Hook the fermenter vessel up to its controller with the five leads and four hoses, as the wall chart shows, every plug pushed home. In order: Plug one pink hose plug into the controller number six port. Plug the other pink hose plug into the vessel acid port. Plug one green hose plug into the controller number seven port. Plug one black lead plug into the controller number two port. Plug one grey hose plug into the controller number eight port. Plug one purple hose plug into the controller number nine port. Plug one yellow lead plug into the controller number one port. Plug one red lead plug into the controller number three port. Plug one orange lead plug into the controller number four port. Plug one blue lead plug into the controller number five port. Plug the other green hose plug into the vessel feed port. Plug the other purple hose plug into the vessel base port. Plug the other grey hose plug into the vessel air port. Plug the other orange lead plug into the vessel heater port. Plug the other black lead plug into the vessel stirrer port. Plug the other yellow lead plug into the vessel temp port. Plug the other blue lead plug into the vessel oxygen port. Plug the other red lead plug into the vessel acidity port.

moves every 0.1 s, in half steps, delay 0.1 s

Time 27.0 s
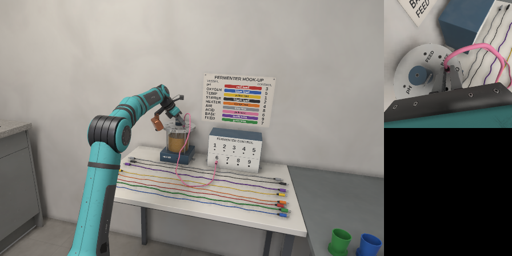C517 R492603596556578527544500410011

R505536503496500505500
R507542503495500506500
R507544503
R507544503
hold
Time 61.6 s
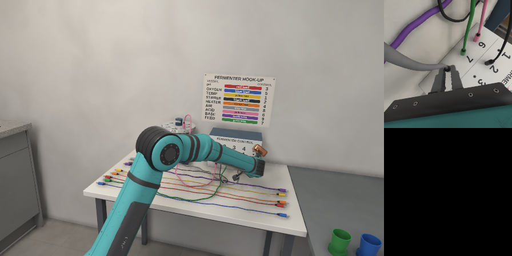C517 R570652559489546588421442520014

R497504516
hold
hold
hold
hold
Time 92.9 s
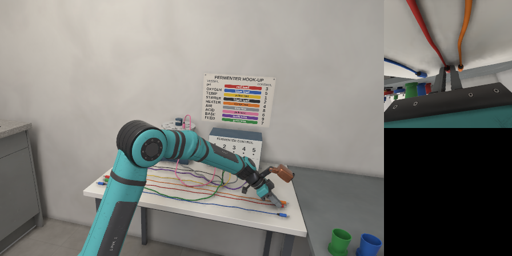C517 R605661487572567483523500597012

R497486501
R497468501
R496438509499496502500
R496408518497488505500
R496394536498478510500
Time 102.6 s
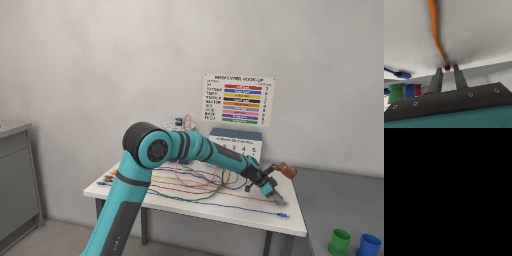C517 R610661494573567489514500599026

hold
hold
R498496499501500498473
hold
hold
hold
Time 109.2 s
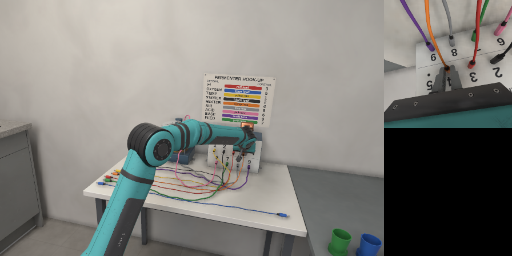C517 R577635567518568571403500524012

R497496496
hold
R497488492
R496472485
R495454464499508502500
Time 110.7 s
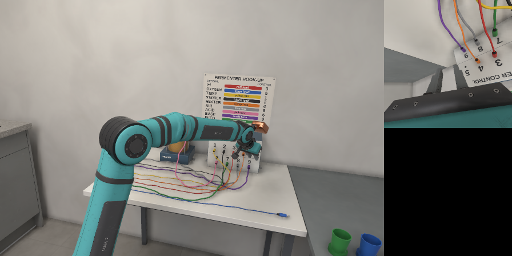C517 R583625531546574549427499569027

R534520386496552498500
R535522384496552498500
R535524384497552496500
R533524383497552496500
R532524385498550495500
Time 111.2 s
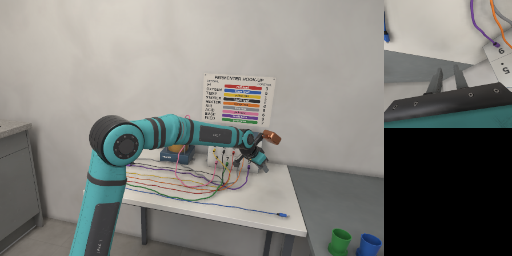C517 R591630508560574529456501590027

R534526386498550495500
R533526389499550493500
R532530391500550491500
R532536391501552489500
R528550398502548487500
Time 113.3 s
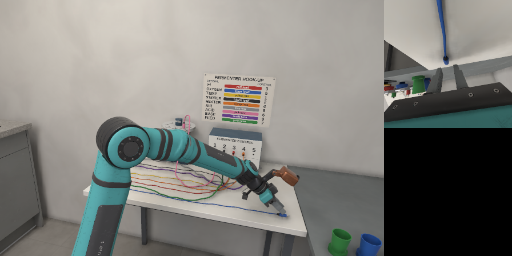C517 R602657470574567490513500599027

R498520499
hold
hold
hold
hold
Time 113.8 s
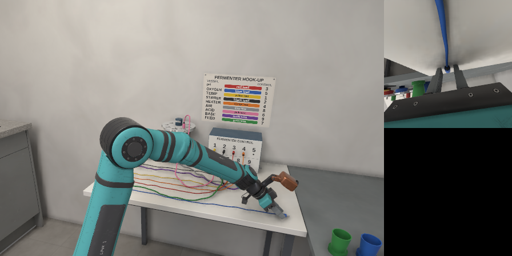C517 R602661470574567490513500599027

R498496499500500500473
hold
hold
hold
R498486499
R497468501
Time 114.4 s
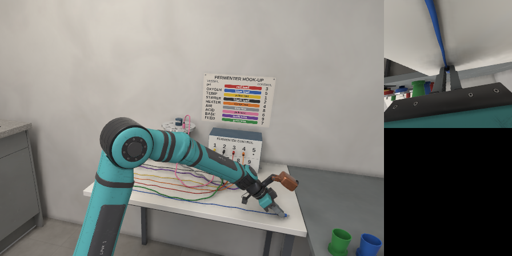C517 R602661470574567490513500599010

R498442513499494502500
R501416531497484505500
R504408553498472510500
R506418571498462514500
R506438585498456514500
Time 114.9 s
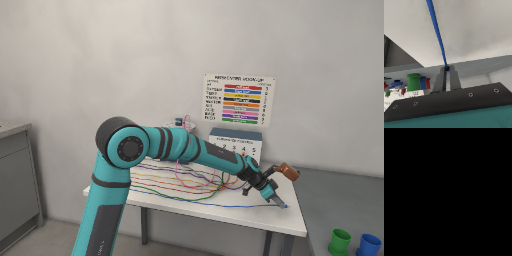C517 R603651474572569494507502600010

R507456592498452513500
R506468594500450509500
R506474596501448507500
R504476595502448505500
R501478596502448505500
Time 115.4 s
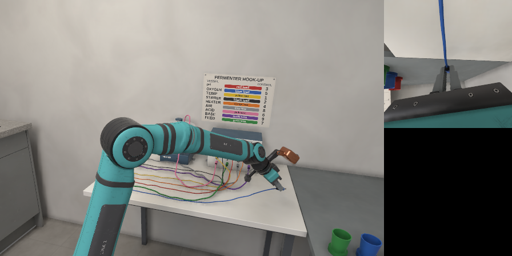C517 R604642492564575515474503597010

R498478597505448504500
R496482598505448503500
R492482596506448501500
R489484594506448501500
R483484592508448502500
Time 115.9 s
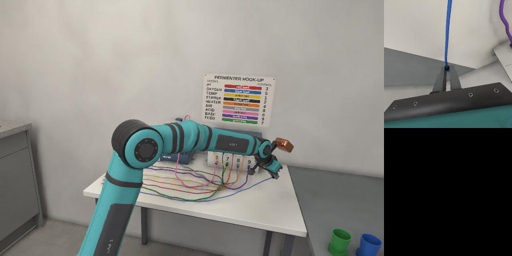C517 R604638512552577537442500581010

R475486586509448500500
R468486582511448501500
R458488580513448500500
R451488581513450500500
R444490586516450499500
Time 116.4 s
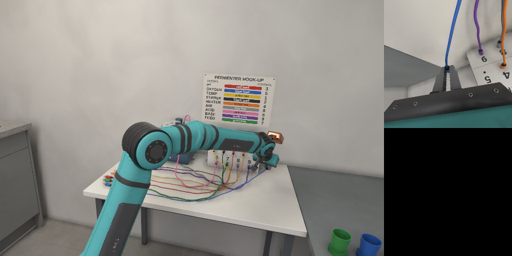C517 R600636530535574557417496555010

R446492596516454499500
R451492607513460500500
R463494602511470501500
R478496585506482501500
R489496557504490500500
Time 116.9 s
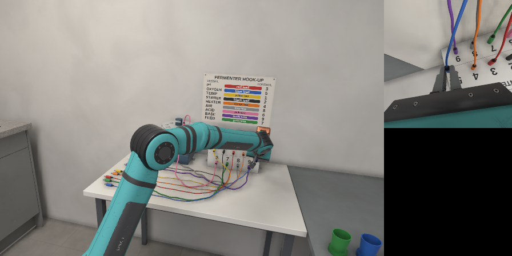C517 R590634550516568572404493528010

R493498530
R497496512
hold
hold
hold
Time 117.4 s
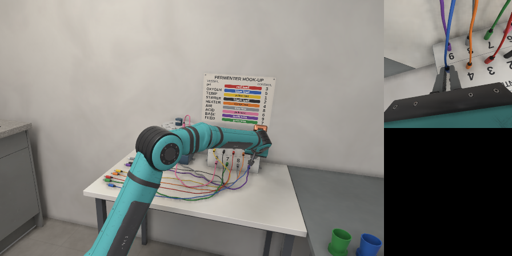C517 R589634557513567574403493523010

R499498506
R500498513
R502498519
R503498521
R503496521
R503494521
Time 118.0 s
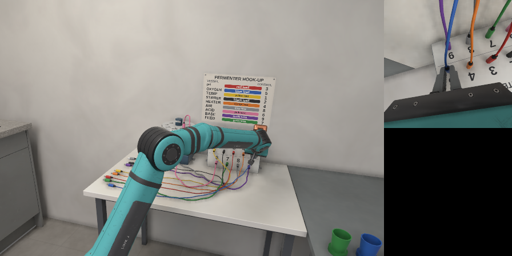C517 R590635560513567573403493523010

R503496521
R502496523
R504496524
R505496527
R503496521
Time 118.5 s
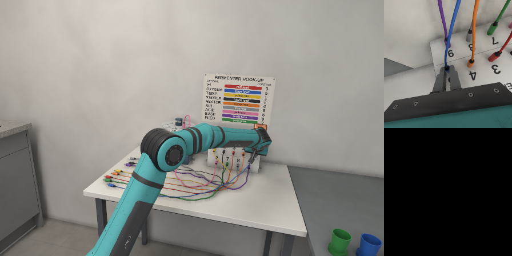C517 R591635563512568573403493523010

hold
hold
hold
R501498507
R497496496
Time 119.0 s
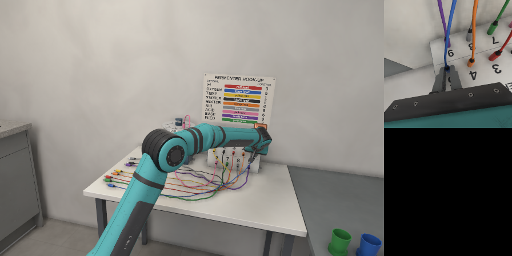C517 R591635563512569571403492523011

R496496494
hold
hold
hold
R496496498500500500515
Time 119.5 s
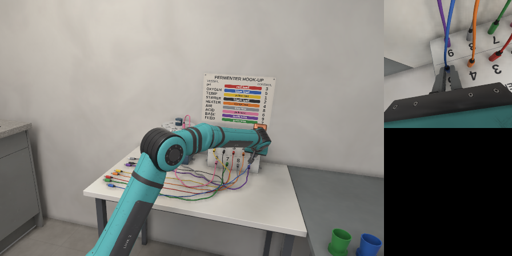C517 R591635563513567573403493524011

hold
hold
hold
R497494496
R495478491500498500500
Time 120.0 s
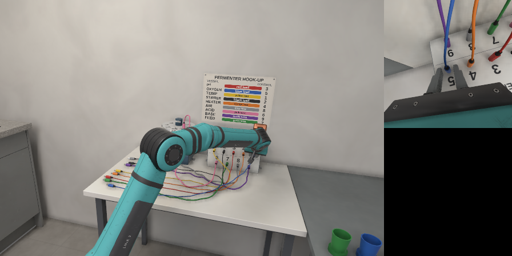C517 R591635563513567573403493524026

R485460484500496500500
R457442473498490499500
R422434468498484499500
R387442467497476501500
R364458469496470500500
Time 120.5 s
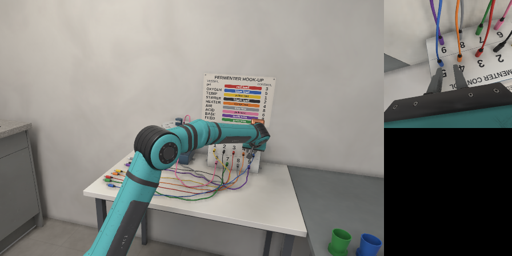C517 R583626559509568573402493518026

R352476472495466502500
R346488476495466502500
R343496476496466503500
R343500476496466503500
R342504474497464501500
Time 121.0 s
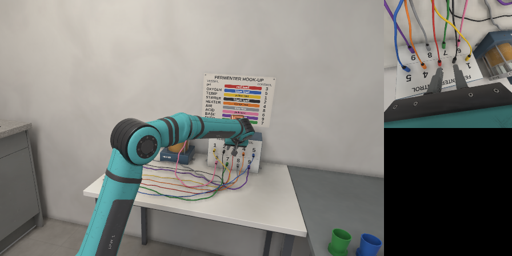C517 R554623554492570571400493496026

R341506476499464502500
R342508474499464502500
R342510474498464504500
R342512474498464504500
R342514474501464503500
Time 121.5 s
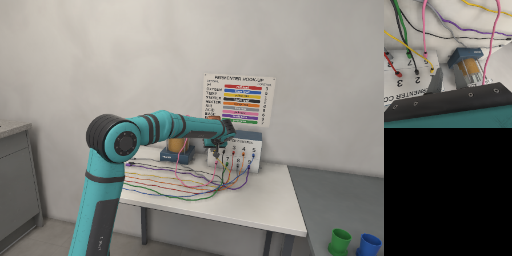C517 R523624549475570567404492472026

R344514475501464503500
R345514473501464503500
R345514473503464504500
R343516472503464504500
R343516472504464502500
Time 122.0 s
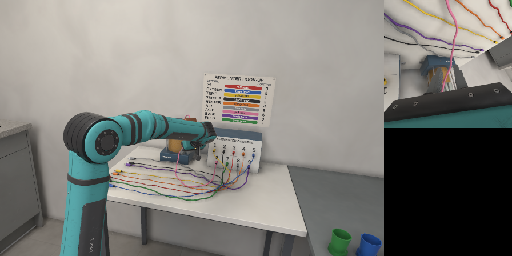C517 R492628544458569559414491450026

R346518471504464502500
R346518471504464502500
R345518473505462503500
R345518473505462503500
R346518471505460503500
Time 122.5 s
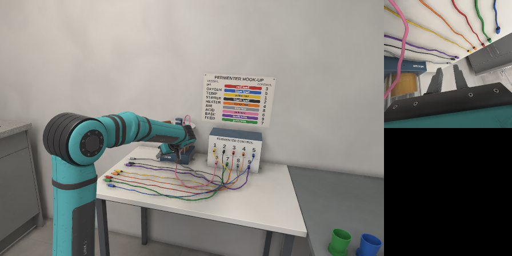C517 R461631539444567549429493430026

R346518471505460503500
R346518469505460503500
R348520470507460503500
R348524470507460503500
R352530472507460503500
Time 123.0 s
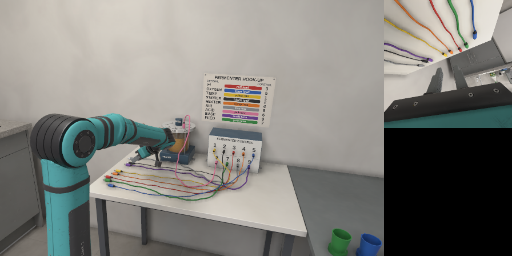C517 R430635534432565535451496413026

R354538473507462503500
R368552475507464503500
R387564477507470503500
R421564485505478503500
R451554490
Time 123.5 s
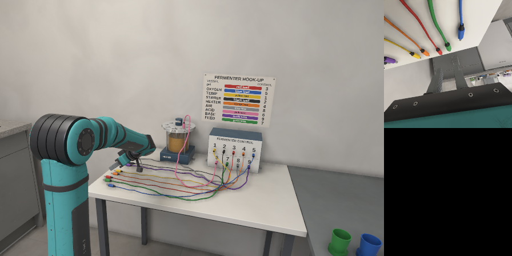C517 R403645529424562521473500404026

R478534494
hold
hold
R500500500
hold
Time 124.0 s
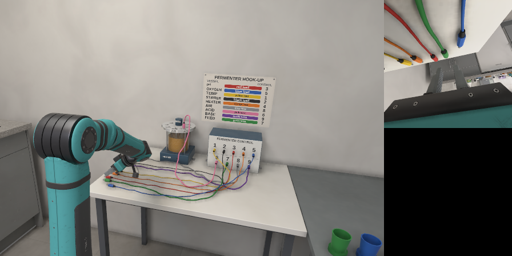C517 R399651528423561518477500403026

hold
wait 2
R502498496
R504498497
hold
R501498498
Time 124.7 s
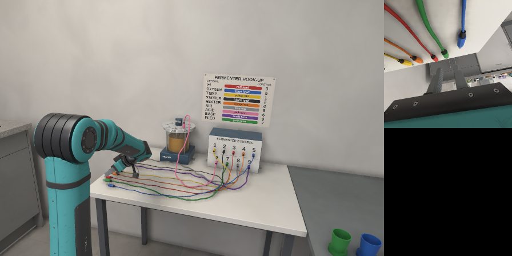C517 R399651528423561518477500403026

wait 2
R501512498
R501526498
R498540499
R498546499
R499542497
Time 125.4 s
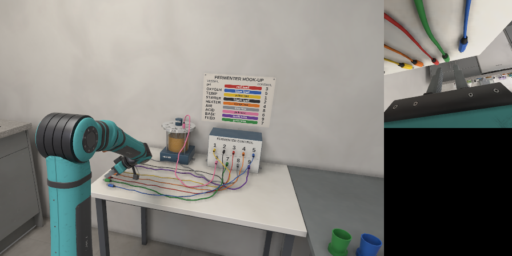C517 R399655529423561518477500403026

R499532497
R499518497
hold
R501502498
hold
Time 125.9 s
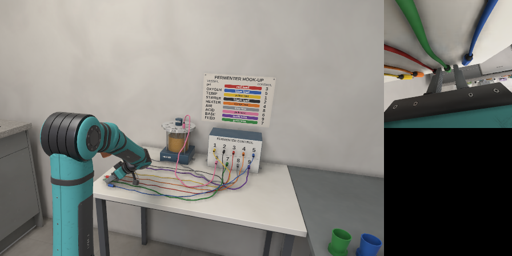C517 R399661528423561518477500403026

hold
R501498498500498500473
hold
hold
hold
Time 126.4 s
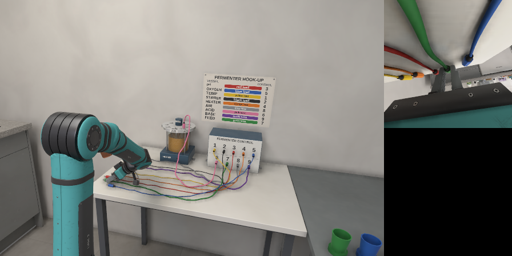C517 R399661528423561518478500403013

R501488498
R500470500499502502500
R505442503497504501500
R512410508493510501500
R523386513488516503500
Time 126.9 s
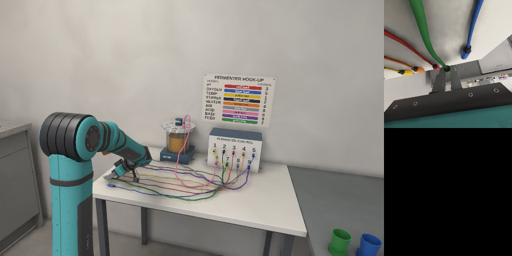C517 R400656529423561518476499403012

R534374521482524505500
R542380529477530507500
R548392534472536507500
R549408537470538508500
R551420537470538508500
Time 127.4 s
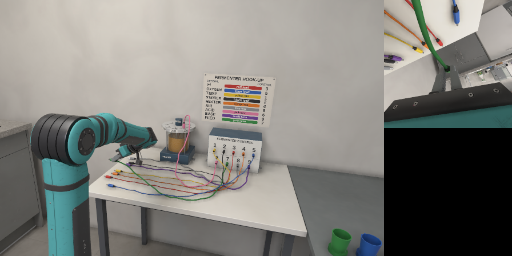C517 R407633534425562523459484410011

R551430537472538509500
R551438537472538509500
R550444535471538510500
R549448537471538510500
R551450537471540510500
